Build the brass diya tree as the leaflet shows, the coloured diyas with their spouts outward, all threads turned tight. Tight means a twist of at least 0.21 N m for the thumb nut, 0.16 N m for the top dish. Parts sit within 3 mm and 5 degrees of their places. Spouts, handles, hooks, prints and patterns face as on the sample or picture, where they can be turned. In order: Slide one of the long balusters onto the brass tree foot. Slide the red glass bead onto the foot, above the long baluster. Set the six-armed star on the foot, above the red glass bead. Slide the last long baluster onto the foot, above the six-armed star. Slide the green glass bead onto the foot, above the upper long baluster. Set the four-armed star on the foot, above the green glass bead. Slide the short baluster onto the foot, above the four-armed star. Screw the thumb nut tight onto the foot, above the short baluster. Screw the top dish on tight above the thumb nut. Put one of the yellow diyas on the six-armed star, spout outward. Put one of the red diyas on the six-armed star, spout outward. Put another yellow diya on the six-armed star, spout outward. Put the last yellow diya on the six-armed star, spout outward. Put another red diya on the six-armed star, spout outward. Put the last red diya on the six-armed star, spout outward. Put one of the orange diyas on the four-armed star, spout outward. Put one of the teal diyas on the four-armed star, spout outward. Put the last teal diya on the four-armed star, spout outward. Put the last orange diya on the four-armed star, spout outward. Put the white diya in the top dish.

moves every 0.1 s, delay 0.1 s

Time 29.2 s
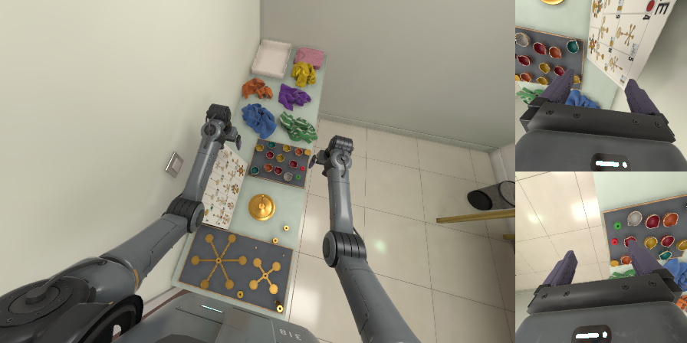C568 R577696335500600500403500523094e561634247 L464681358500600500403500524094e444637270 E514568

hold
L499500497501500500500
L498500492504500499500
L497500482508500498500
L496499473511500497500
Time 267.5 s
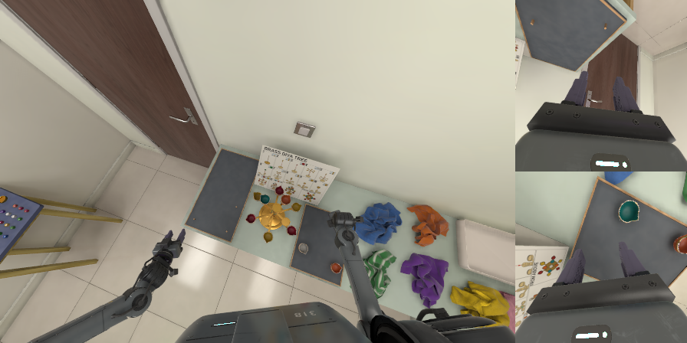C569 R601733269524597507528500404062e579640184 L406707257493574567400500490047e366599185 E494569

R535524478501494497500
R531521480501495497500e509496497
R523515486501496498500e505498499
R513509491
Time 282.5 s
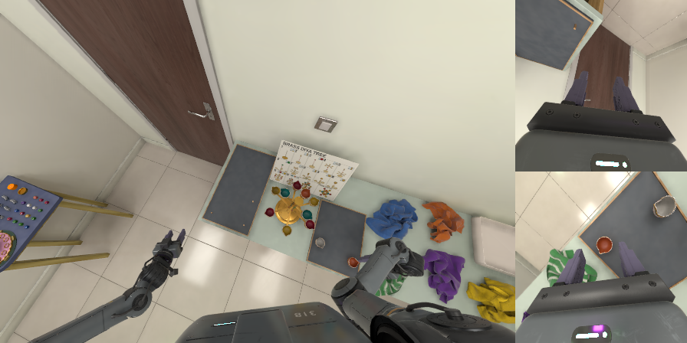C568 R629731220475595482441500580062e570651209 L407712258493574567400500490047e367604186 E494569

R500505500e500505500 L500505500e500505500
R500512500e500512500 L500511500e500512500
R500515500e500516499 L500515500e500515500
R500513500e500514498 L500512500e499513500
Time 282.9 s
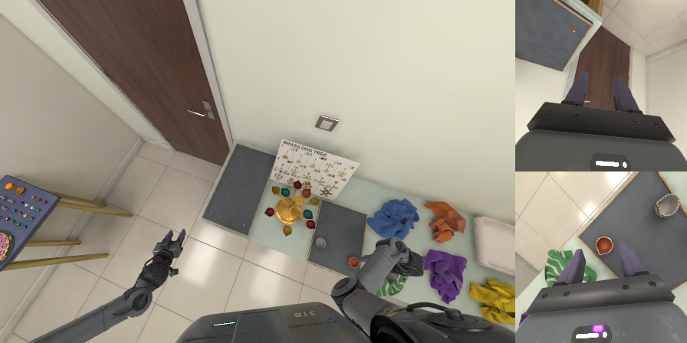C568 R628734218475595482441500581062e569652208 L407714258494574567400500491047e367606186 E494569

L500506500
hold
hold
hold
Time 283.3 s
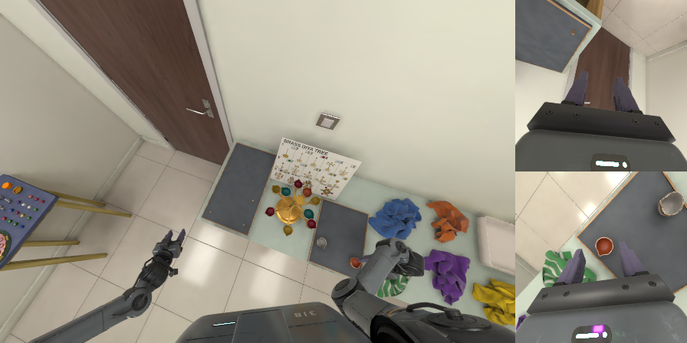C569 R627732214475595482441500581062e568652203 L406713253493574567400500490047e366605180 E494569

hold
R500503500500502500500
R500506500500505500500
R499510500500509500500
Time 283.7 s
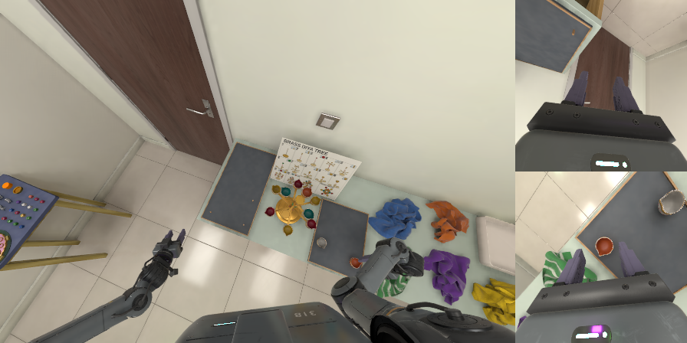C569 R627734215474595483444500583062e568652206 L406713253493574567400500490047e366605180 E494569

R500514500500512500500
R499517501500515500500
R499518501499516500500
R499518501499515500500
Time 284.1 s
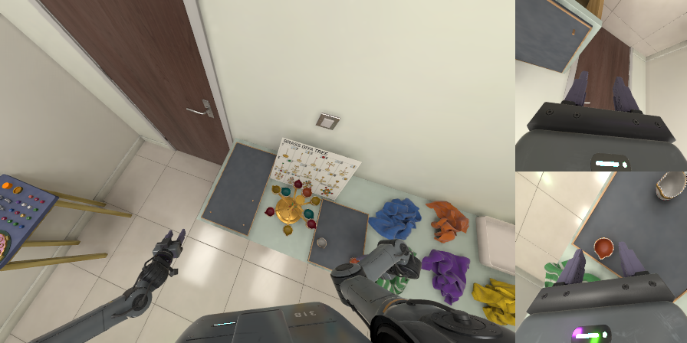C569 R627740215471595488460500592062e569652214 L406713253493574567400500490047e366605180 E494569

R499516500500514500500
R500511500500510499500
R500506500500505499500
R499503501500503500500
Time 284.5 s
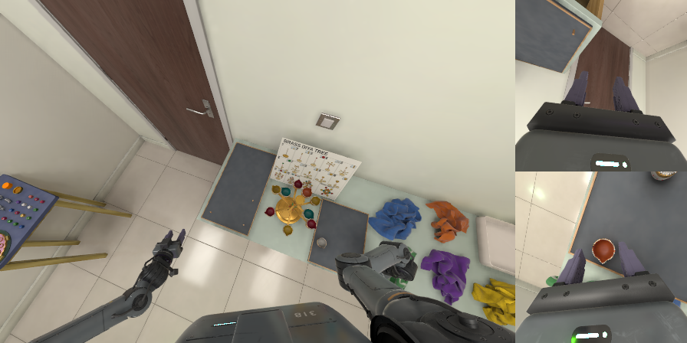C569 R626746215470595493478500598062e572651223 L406713253493574567400500490047e366605180 E494569

R500501500
hold
hold
hold
R500505500
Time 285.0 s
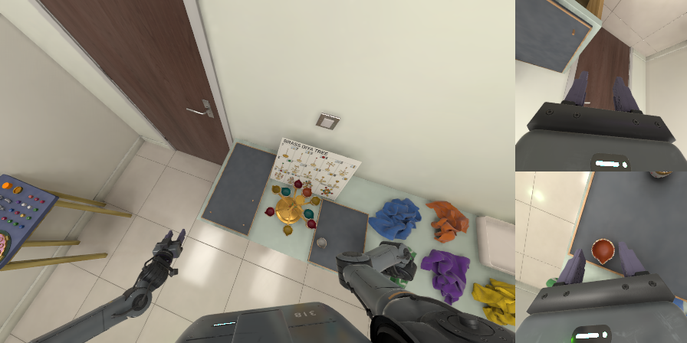C569 R626747215470595494479500598062e573650223 L406713253493574567400500490047e366605180 E494569

R501511500
R501518501500499500500
R501523501
R500520501
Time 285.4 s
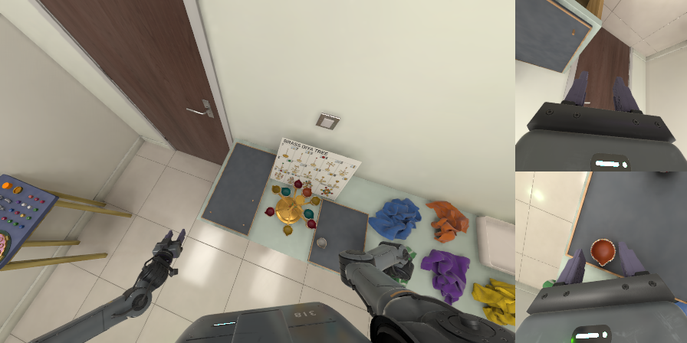C569 R627751215469595493478500598062e575650224 L406713253493574567400500490047e366605180 E494569

R500513500
R500506500
hold
hold
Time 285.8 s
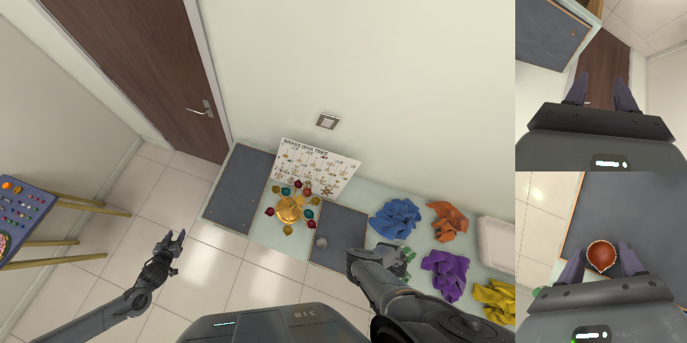C569 R627758215469595493478500598062e579649225 L406713253493574567400500490047e366605180 E494569

R499500500500500500460
R500500500500500500460
R500500500500500500460
R500500500500500500460
R500500500500500500490
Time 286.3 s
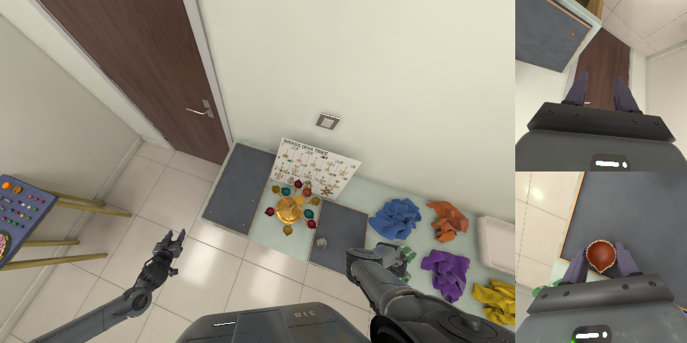C569 R627758215470595493478500598049e579649225 L406713253493574567400500490047e366605180 E494569

R500500500500500500490
R500500500500500500490
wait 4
R500493500
R500483500
R499470499500499500500e484503496
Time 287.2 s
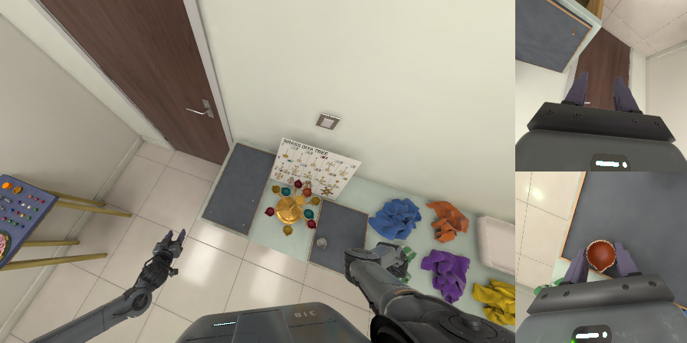C569 R627755215470595493478500598049e578649225 L406713253493574567400500490047e366605180 E494569

R497461500500497500500
R492465503500491500500
R486475505500485501500
R483484506500482501500e479504467
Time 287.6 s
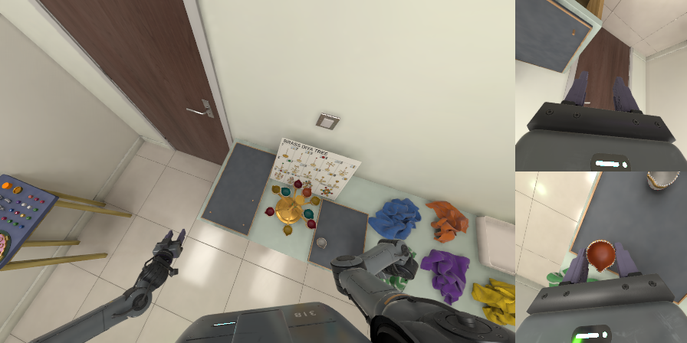C569 R624741216471595490469500595049e569651220 L406713253493574567400500490047e366605180 E494569

R483490506500481500500
R482493505500481500500
R483494506500481501500
R483494506500481501500
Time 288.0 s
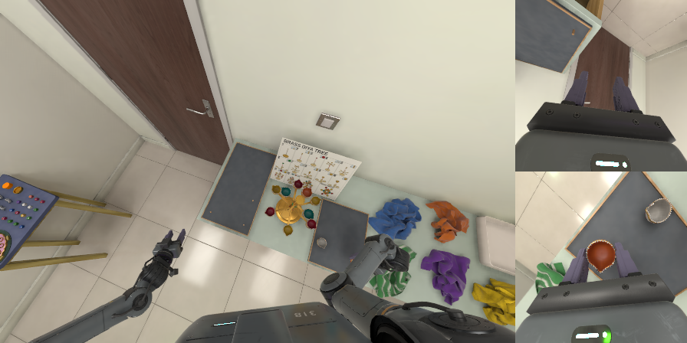C569 R617736219475595482443500582049e561652207 L406713253493574567400500490047e366605180 E494569

R483493506500482500500
R483493506500482500500
R484493506500482500500
R484493506500481500500
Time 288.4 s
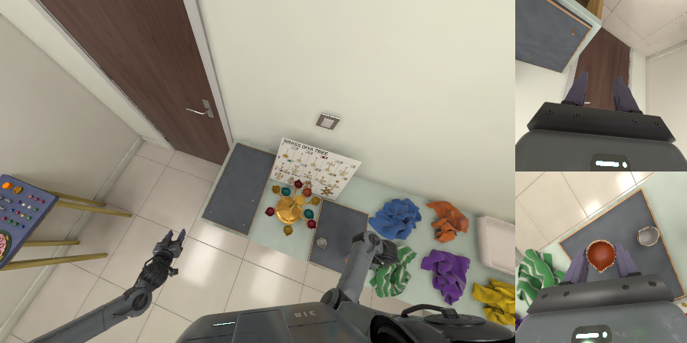C569 R609733221481595475422501562049e557651196 L406713253493574567400500490047e366605180 E494569

R484493506500481501500
R484493506500482501500
R485493507500482500500
R484494507501482500500
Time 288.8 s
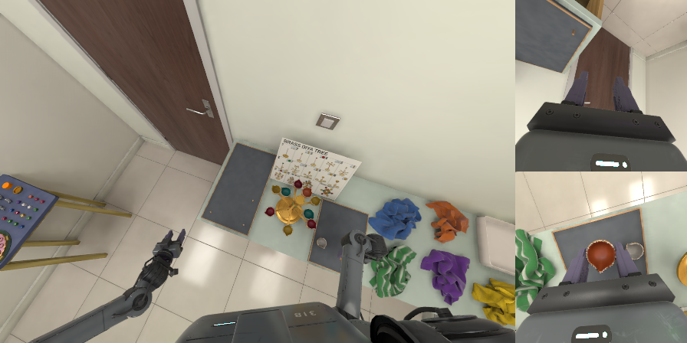C569 R601729225490595470406501534049e559648183 L406713253493574567400500490047e366605180 E494569

R484493507501482500500
R484493507500481500500
R485493507500481500500
R485493507500482501500
